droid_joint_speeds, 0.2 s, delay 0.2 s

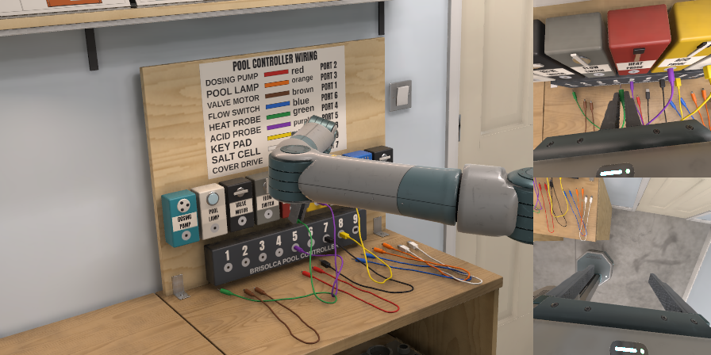R joints -9 135 42 93 -41 108 -147, 424 -378 559, 0 0 -100, 0 -100 0, 128. L joints 94 38 -93 87 74 -76 56, 777 252 167, 40 3 -92, 7 -100 0, 11. Torso joints 665. Base. Camera -643 1184 783, 82 -49 -29, -53 -85 -5

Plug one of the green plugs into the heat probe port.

[0.00, 0.00, 0.00, 0.00, 0.00, 0.00, 0.00, 0.00, -0.02, -0.05, 0.01, -0.12, 0.00, 0.02, -0.10, 1.00, 0.000, 0.000, 0.000, 0.00]
